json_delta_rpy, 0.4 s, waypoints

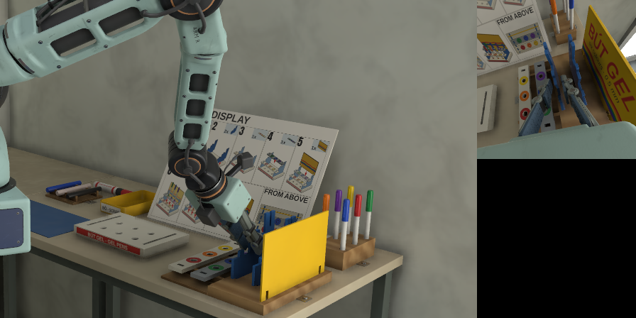R 572 66 65, 63 25 -73, 36 -93 0, 24. Base. Camera -196 -1159 567, 50 84 -23, 86 -50 5

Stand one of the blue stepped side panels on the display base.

{"arm": {"position": {"x": 1.8, "y": 0.4, "z": -3.1}}, "base": {"forward": -0.1, "left": 0.1, "turn_left": 0.0}}
